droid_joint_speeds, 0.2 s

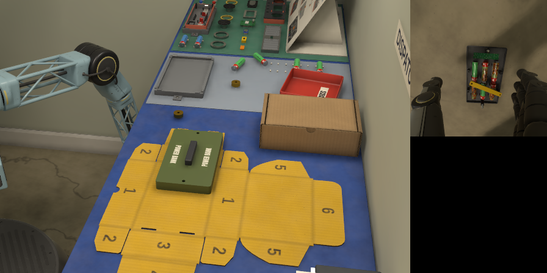R joints -26 91 -1 76 6 13 10, 647 274 100, 0 1 -100, 98 18 0, 152, tips 0 -93 176, 30 91 178, 0 91 178, -30 91 178. Torso joints 228. Base. Camera 179 -1348 1610, 34 75 -57, 91 -41 0

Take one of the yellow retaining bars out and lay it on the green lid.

[0.03, 0.04, 0.00, -0.06, -0.01, 0.03, -0.02, 0.00, 0.000, 0.013, -0.001, 0.000, -0.023, 0.000, 0.000, -0.017, 0.000, 0.000, -0.020, 0.000, 0.000, 0.000, 0.000, 0.00]
